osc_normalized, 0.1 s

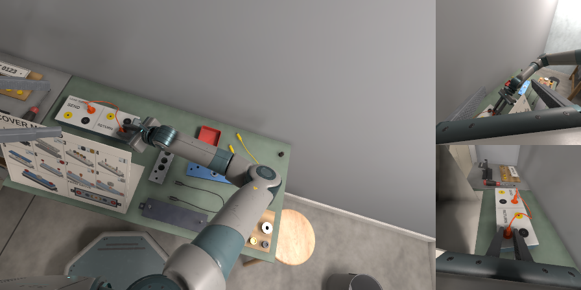R 613 -57 67, 38 67 -64, 87 -49 0, 26. L 479 22 451, 33 -85 -42, -90 -41 13, 128. Base. Camera 183 -261 983, 38 -17 -91, -2 -98 18

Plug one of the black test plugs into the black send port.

[-0.018, -0.038, 0.045, 0.029, 0.042, -0.028, 0.59, 0.000, 0.000, 0.000, 0.000, 0.000, 0.000, -1.00, 0.000, 0.000, 0.000]
